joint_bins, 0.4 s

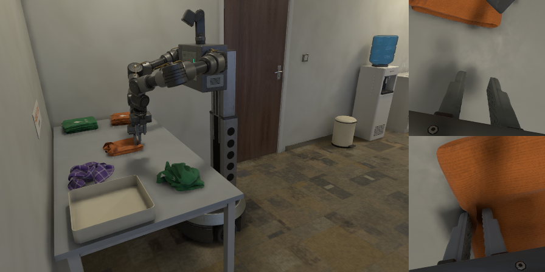R joints 80 -8 -125 70 -55 -2 -99, 510 -2 798, 6 0 -100, 100 1 6, 15. L joints 88 34 -105 99 -60 1 66, 522 181 932, 1 -26 -97, -100 -2 -1, 28. Torso joints 809. Base. Camera 840 1627 1454, -41 -84 -36, -89 45 -2

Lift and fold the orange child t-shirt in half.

128 128 128 125 129 129 126 14 128 128 128 128 128 128 128 65 128 128 128 128
